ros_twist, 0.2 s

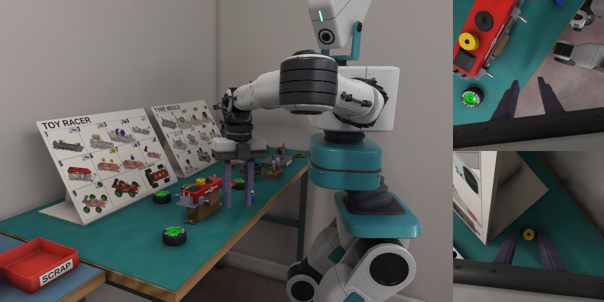R 537 -602 21, 27 12 -96, 42 -91 0, 42. L 331 250 71, 0 0 -100, -91 -41 0, 42. Base. Camera 230 1056 392, 16 -96 -22, -99 -16 1

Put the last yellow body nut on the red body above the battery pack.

right_twist: {linear: {x: 0.000, y: 0.001, z: -0.002}, angular: {x: 0.00, y: 0.00, z: 0.00}}
right_gripper: {position: 0.022}
left_twist: {linear: {x: 0.000, y: 0.000, z: 0.000}, angular: {x: 0.00, y: 0.00, z: 0.00}}
left_gripper: {position: 0.042}
cmd_vel: {linear: {x: 0.000, y: 0.000}, angular: {z: 0.00}}
